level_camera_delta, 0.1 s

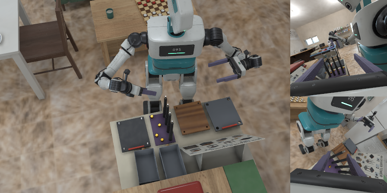R -19 1503 943, 68 69 27, 68 -44 -58, 68. L 364 1486 1059, -97 7 -23, -22 19 96, 128. Base. Camera 1819, -3 85 52, 100 3 0

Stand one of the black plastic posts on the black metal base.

R536507503474469525486 L500500500500500500500 B500500500
